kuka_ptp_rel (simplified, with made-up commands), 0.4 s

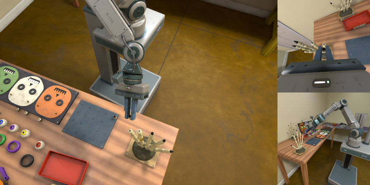R joints 117 39 76 118 -104 39 -66, 343 -510 226, 32 -68 -66, -94 -12 -33, 13. Torso joints 489. Base. Camera 474 -728 871, -20 43 -88, 88 48 3

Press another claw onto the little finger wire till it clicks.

PTP_REL {A1 -0.15, A2 -0.04, A3 0.00, A4 -0.14, A5 0.20, A6 0.06, A7 -0.12}
GRIP(0.1)
